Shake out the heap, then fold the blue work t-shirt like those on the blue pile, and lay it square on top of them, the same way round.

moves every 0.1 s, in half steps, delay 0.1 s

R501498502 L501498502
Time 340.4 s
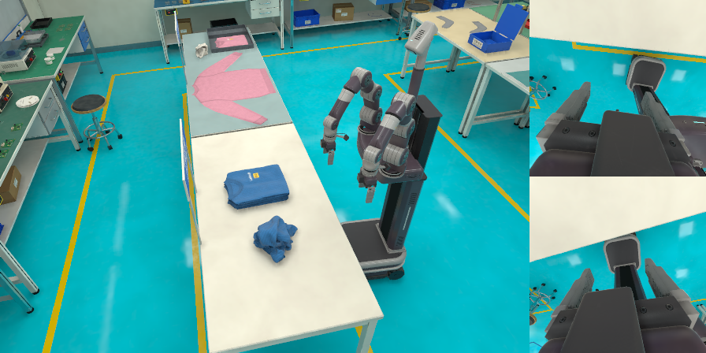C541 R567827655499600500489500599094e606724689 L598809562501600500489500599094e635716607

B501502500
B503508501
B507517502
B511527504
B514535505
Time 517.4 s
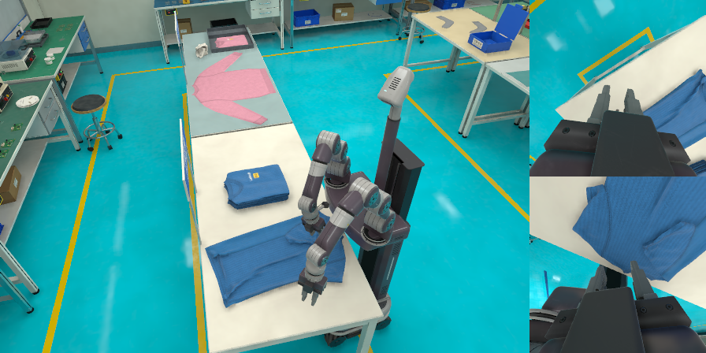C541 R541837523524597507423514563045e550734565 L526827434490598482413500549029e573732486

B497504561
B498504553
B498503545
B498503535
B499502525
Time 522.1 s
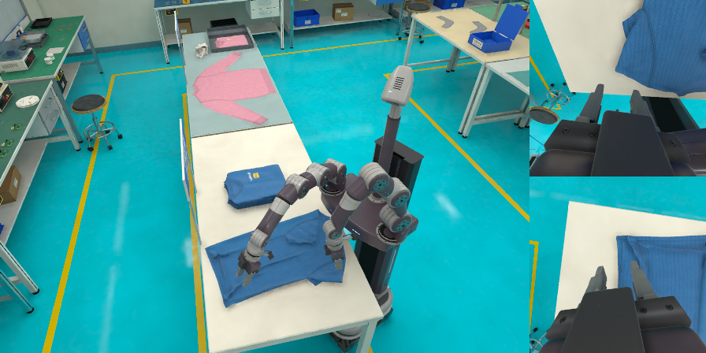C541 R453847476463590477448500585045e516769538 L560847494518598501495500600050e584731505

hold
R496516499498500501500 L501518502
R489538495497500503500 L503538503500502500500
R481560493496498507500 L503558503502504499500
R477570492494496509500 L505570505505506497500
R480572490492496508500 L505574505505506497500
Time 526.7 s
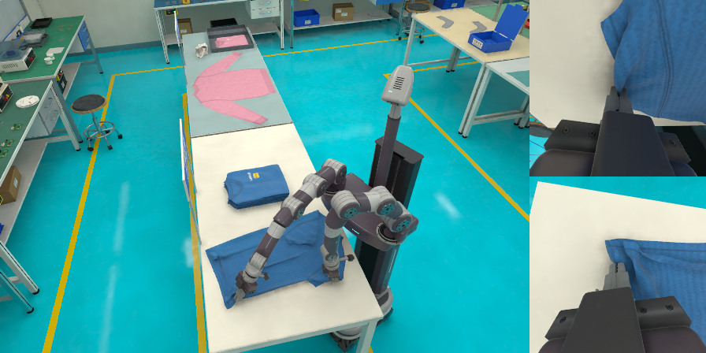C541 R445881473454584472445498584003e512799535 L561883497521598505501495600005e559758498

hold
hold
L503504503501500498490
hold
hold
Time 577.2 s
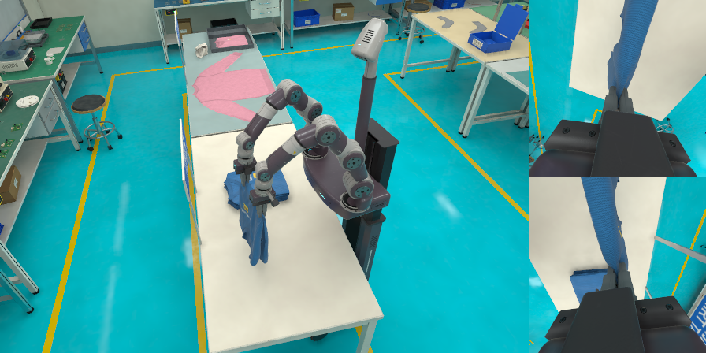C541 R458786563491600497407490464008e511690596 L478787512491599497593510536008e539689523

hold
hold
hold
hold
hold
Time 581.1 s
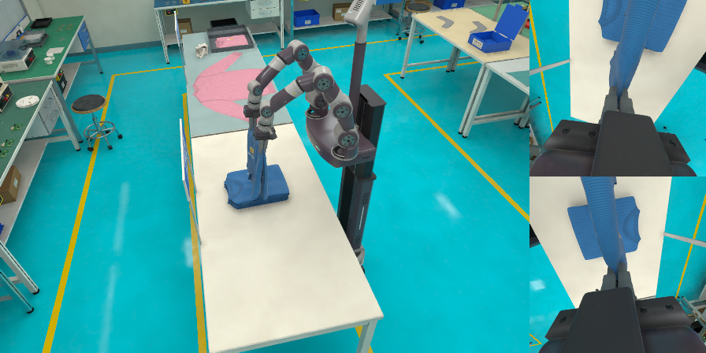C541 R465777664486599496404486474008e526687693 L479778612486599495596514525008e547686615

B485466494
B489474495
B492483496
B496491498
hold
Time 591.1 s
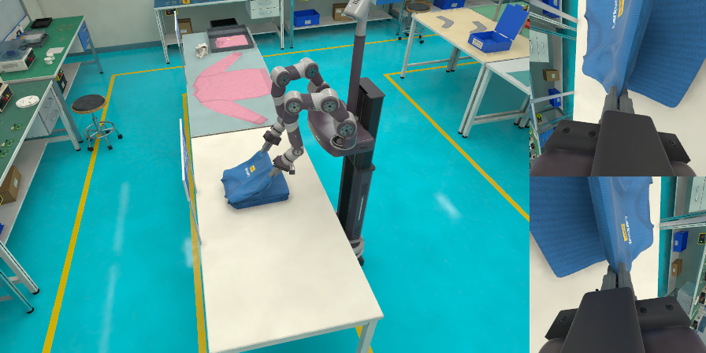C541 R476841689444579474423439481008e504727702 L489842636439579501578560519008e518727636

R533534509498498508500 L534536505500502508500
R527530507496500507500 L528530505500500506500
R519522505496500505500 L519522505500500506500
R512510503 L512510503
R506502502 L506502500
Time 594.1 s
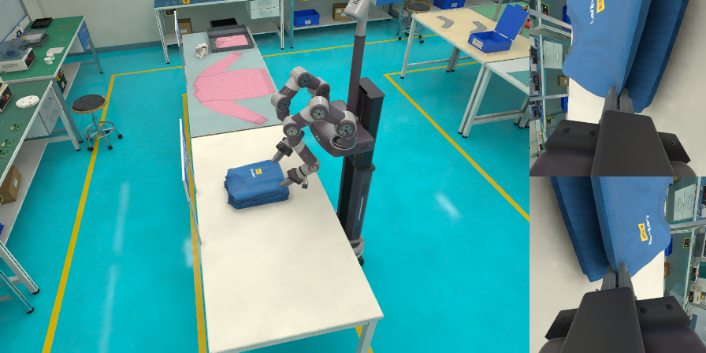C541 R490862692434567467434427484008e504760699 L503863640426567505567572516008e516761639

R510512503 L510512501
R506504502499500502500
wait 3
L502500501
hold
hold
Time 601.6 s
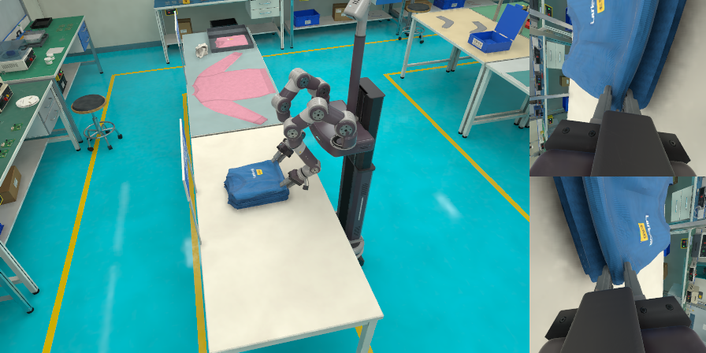C541 R490863692433566466435426484037e505763700 L503864640425566505565574516037e517765639

R490488497500500500515 L490488497500500500515
R490486497 L490488497
R492486498500500500508 L490488497500500500508
R494490498 L494488498
R496492499 L496492499
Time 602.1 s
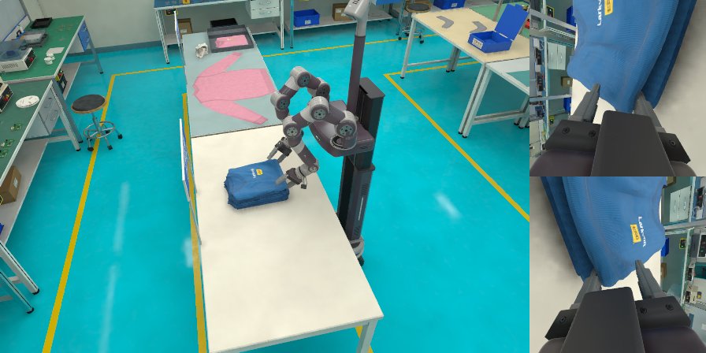C541 R487860692433566466435425484061e504760701 L500861639425566505566574516062e516761637

L498496499
hold
hold
hold
B496500500
B484500500
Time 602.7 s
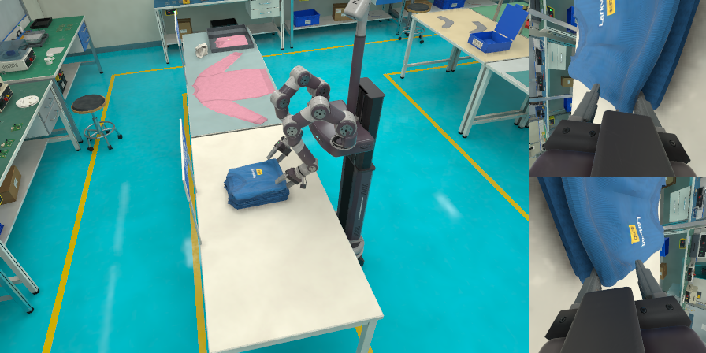C541 R487860692433566466435425484061e504758701 L500861639425566505566574516062e516760637

B468500500
B455500500
B449500500
B453500500
B464500500
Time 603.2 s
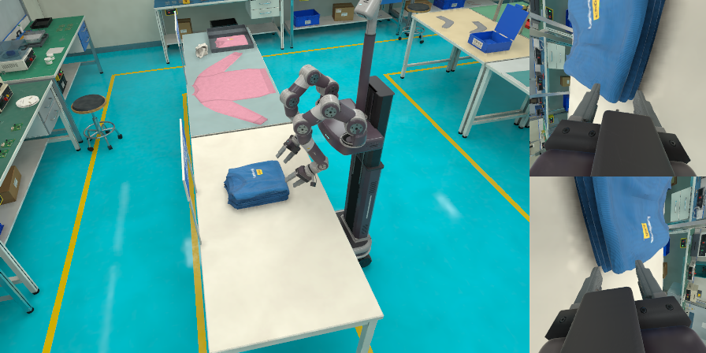C541 R504860696433566466435425484061e521759705 L517861643425566505565574516062e533760641

B480500500
hold
hold
hold
hold
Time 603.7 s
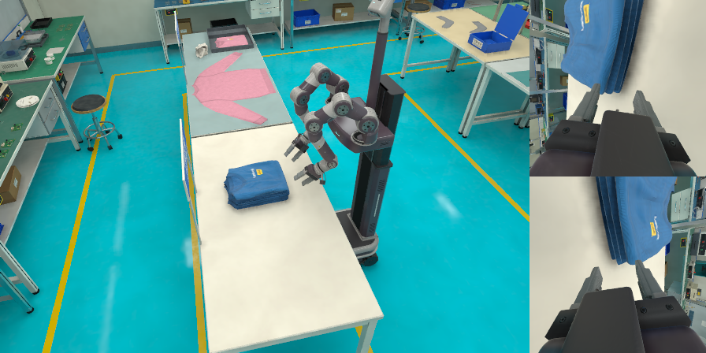C541 R513860698433566466435425484061e530758707 L526861645425566505566574516062e543760643

hold
hold
hold
hold
R499480502502502494505 L501480498500498494505
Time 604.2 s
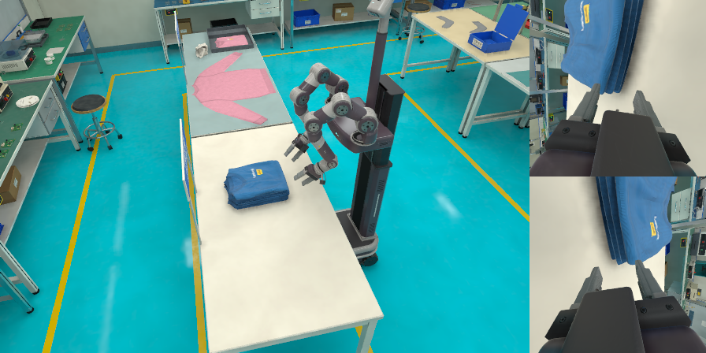C541 R514860698433566466435425484061e530758707 L527861645425566505565574516062e543760643

R500460506505502489513 L504458495499496489513
R500438508508504486500 L506436493498496483500
R497426510509504482506 L505424491499496479506
R492422508510504480500 L499420487498494477500
R485424508510504480503 L492424485498494479503
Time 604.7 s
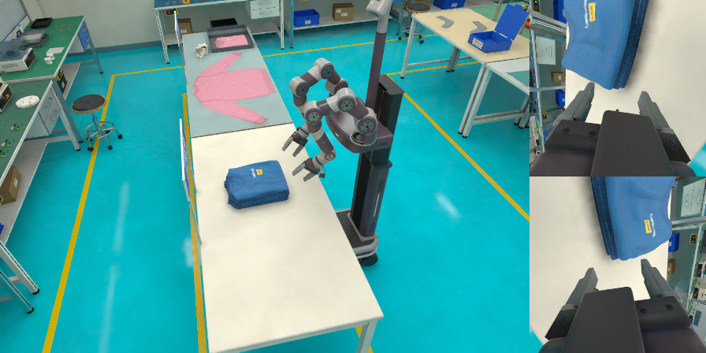C541 R513848700439574471428433482080e530740708 L527849644433574503573566517081e543741643

R476428506509504482500 L482428483499496481500
R466432501508502486500 L472430480498496483500
R459432499506502485500 L465430478498496483500
R454432500506502485504 L462430479498498483504
R451434499508502486500 L458432478498498483500
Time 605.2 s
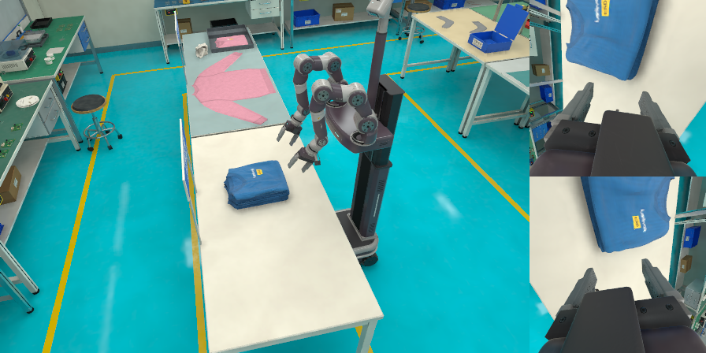C541 R506830701451585479418447479083e537712714 L521830639447584499583553520084e552712640

R449436498508502486503 L454432477498496485503
R445436497506502485500 L451434476500496485500
R447440498506502487500 L452440477500498485500
R467462499504502493500 L469462483499498489500
R489486501e500494500 L489486493e490488497
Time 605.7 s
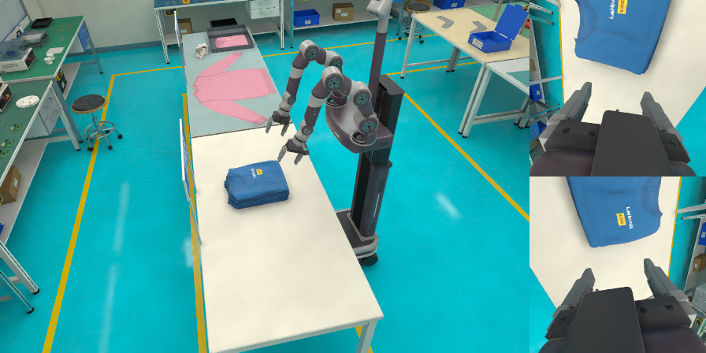C541 R492813701462591485411460478090e542698719 L509813633459591498589540521091e561698637

hold
R503498503500500500500 L504498501
R504498501
Re488494497
Re485494496
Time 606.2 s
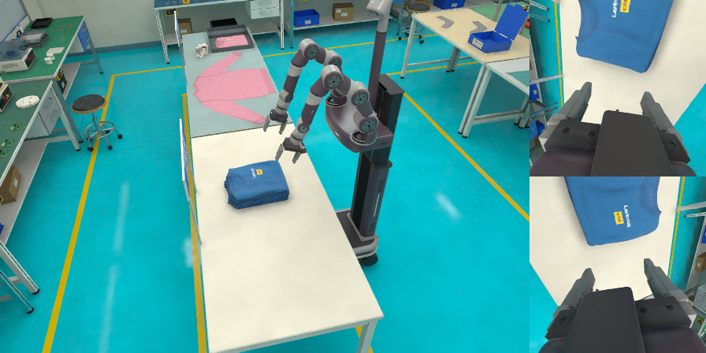C541 R490811701463592487411461478090e542697719 L507812632461592497590538522091e560696637

hold
hold
R500496500 L502496501
R494490498501500498500 L497490497
R487484503503500497500 L489484493499500498500
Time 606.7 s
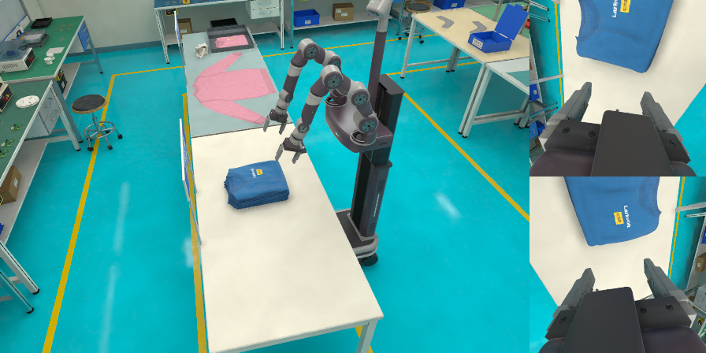C541 R490811701463592486411461478090e542697719 L507812632461592497590538522091e561696637

R482484503505502497500 L484482491497500495500
R484484498501500496500 L485484496499500496500
R487482494 L486484496501500496500
R486484498499500496500 L489482495503500497500
R485484500499500496500 L488482492501500496500
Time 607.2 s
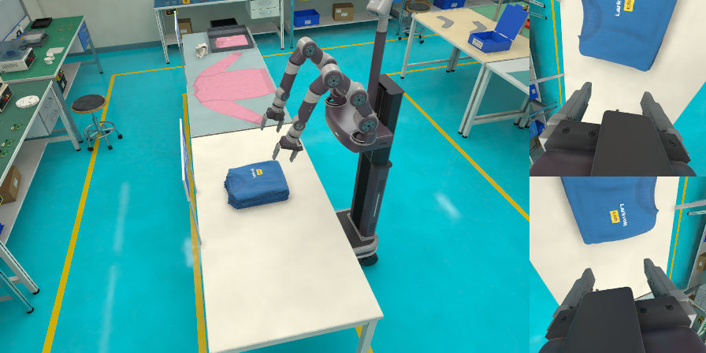C541 R486807700465593489410464477090e540694718 L503808630464593496591536522091e560695637

R481480501502500494503 L484480491500498494503
R473472501504500493500 L475472487500498494500
R473474499 L477474487500498494500
R486486498501500498500
L500496500
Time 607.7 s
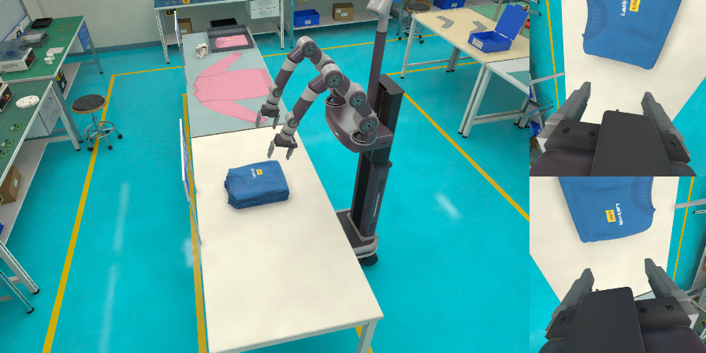C541 R480802700470595491408469477093e539694719 L497802628469595496592531523094e560694635

hold
hold
hold
hold
hold
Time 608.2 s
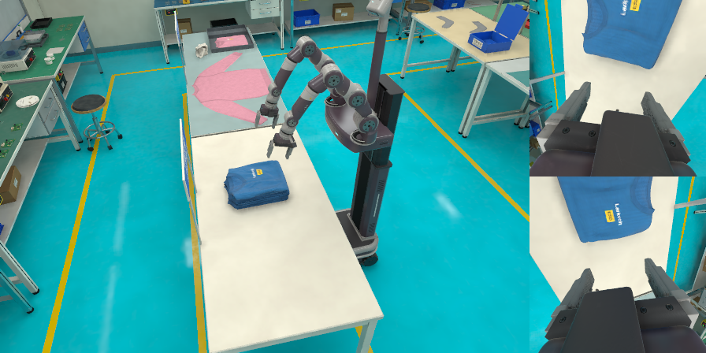C541 R479801700471595491408469477093e539694719 L497802628470595496592530523094e560694636

hold
hold
R502500501
hold
hold
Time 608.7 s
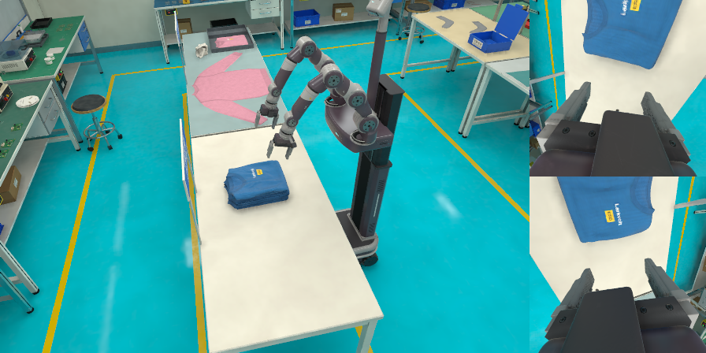C541 R479802700471595491408469477093e539694719 L497802627470595496592530523094e560694636

hold
hold
hold
hold
hold
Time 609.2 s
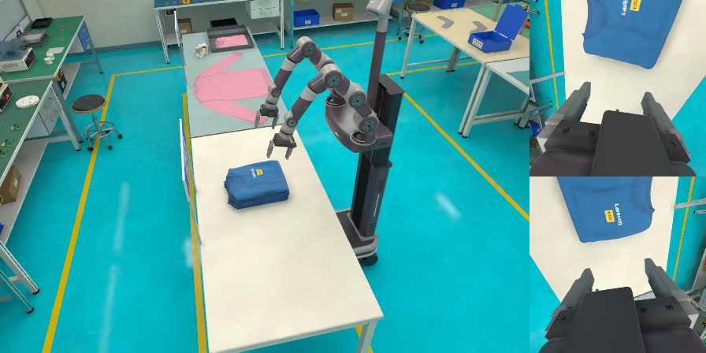C541 R479802700471595491408469477093e539694719 L497802627470595496592530523094e560694636

hold
hold
hold
hold
hold
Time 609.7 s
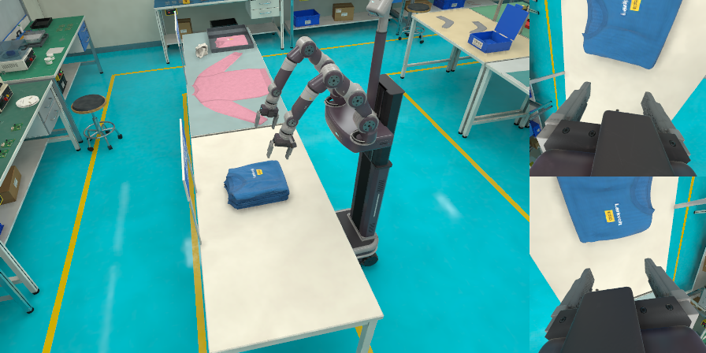C541 R479802700471595491408469477093e539694719 L497802627470595496592530523094e560694636

done
